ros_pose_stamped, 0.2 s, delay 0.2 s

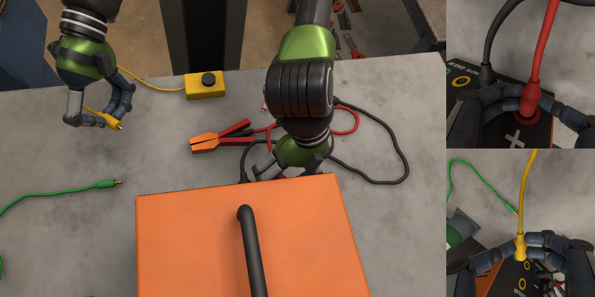R 369 -211 140, 42 1 -91, -72 60 -33, 10, tips 0 -14 129, 12 13 130, -12 14 130. L 501 66 58, 32 -33 -89, -1 93 -35, 18, tips 0 30 129, 12 -5 128, -12 -6 129. Base. Camera 642 -65 617, -39 8 -92, 14 99 3
right_pose: {position: {x: 0.3687, y: -0.2115, z: 0.1402}, orientation: {x: -0.435, y: 0.874, z: -0.092, w: 0.196}}
right_gripper: {position: 0.0098}
right_thumb: {thumb_x: 0.0000, thumb_y: -0.0136, thumb_z: 0.1290}
right_index: {index_x: 0.0115, index_y: 0.0131, index_z: 0.1301}
right_middle: {middle_x: -0.0115, middle_y: 0.0135, middle_z: 0.1301}
left_pose: {position: {x: 0.5009, y: 0.0663, z: 0.0584}, orientation: {x: -0.034, y: 0.971, z: -0.177, w: 0.160}}
left_gripper: {position: 0.0185}
left_thumb: {thumb_x: 0.0000, thumb_y: 0.0300, thumb_z: 0.1286}
left_index: {index_x: 0.0115, index_y: -0.0049, index_z: 0.1283}
left_middle: {middle_x: -0.0115, middle_y: -0.0062, middle_z: 0.1293}
base: {forward: 0.0000, left: 0.0000, turn_left: 0.000}

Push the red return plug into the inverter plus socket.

right_pose: {position: {x: 0.3709, y: -0.2111, z: 0.1395}, orientation: {x: -0.436, y: 0.874, z: -0.092, w: 0.195}}
right_gripper: {position: 0.0000}
right_thumb: {thumb_x: 0.0000, thumb_y: 0.0016, thumb_z: 0.1201}
right_index: {index_x: 0.0115, index_y: -0.0049, index_z: 0.1163}
right_middle: {middle_x: -0.0115, middle_y: -0.0017, middle_z: 0.1199}
left_pose: {position: {x: 0.4977, y: 0.0666, z: 0.0593}, orientation: {x: -0.032, y: 0.970, z: -0.179, w: 0.162}}
left_gripper: {position: 0.0036}
left_thumb: {thumb_x: 0.0000, thumb_y: 0.0090, thumb_z: 0.1176}
left_index: {index_x: 0.0115, index_y: 0.0081, index_z: 0.1214}
left_middle: {middle_x: -0.0115, middle_y: 0.0078, middle_z: 0.1213}
base: {forward: 0.0002, left: 0.0000, turn_left: 0.000}
